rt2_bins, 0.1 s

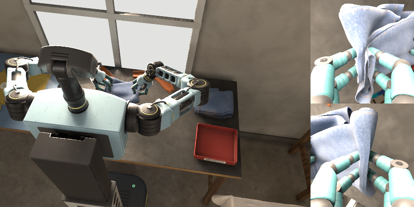R 475 -112 886, 0 45 -89, 0 -89 -45, 3, tips 17 -8 130, 19 11 130, -19 12 131, -19 -9 131. L 472 55 885, 0 -46 -89, -1 -89 46, 10, tips 18 15 130, 19 -11 129, -19 -11 128, -19 14 131. Base. Camera -413 -294 2048, 57 5 -82, 12 -99 2

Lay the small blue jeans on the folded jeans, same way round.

0 128 127 128 128 128 128 255 128 128 128 128 128 128 128 128 128 128 128 128 128 127 128 128 128 128 255 128 128 128 128 128 128 128 128 128 128 128 128 131 115 128
